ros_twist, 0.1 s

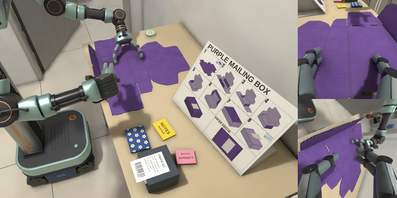R 430 -243 921, 11 82 -56, 22 53 82, 39, tips 0 -29 146, 12 28 146, -12 28 146. L 557 -44 820, -1 -86 -52, -100 5 -6, 120, tips 0 69 145, 12 -67 147, -12 -68 147. Base. Camera 384 -1003 1623, 18 62 -76, 96 -29 -1

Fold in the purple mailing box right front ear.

right_twist: {linear: {x: -0.005, y: -0.157, z: -0.030}, angular: {x: 0.34, y: 0.45, z: 0.10}}
right_gripper: {position: 0.039}
right_thumb: {thumb_x: 0.000, thumb_y: 0.000, thumb_z: 0.000}
right_index: {index_x: 0.000, index_y: 0.000, index_z: 0.000}
right_middle: {middle_x: 0.000, middle_y: 0.000, middle_z: 0.000}
left_twist: {linear: {x: 0.000, y: 0.000, z: 0.000}, angular: {x: 0.00, y: 0.00, z: 0.00}}
left_gripper: {position: 0.105}
left_thumb: {thumb_x: 0.000, thumb_y: 0.000, thumb_z: 0.000}
left_index: {index_x: 0.000, index_y: 0.000, index_z: 0.000}
left_middle: {middle_x: 0.000, middle_y: 0.000, middle_z: 0.000}
cmd_vel: {linear: {x: 0.000, y: 0.000}, angular: {z: 0.00}}
